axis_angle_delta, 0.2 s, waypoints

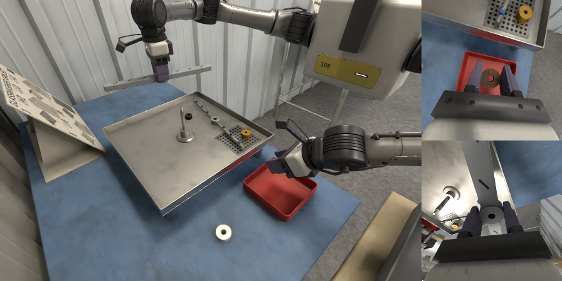R 603 -360 235, 0 0 -100, -25 -97 0, 43. L 524 71 102, 7 -70 -71, -100 -10 0, 35. Camera 895 267 506, -47 -60 -64, -77 63 -3

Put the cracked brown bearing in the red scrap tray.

right position: 0.0 0.0 0.1; gripper: 2.9
left position: 0.1 0.1 -2.7; rotation: 0.00 0.00 -1.00 0.8; gripper: 2.3
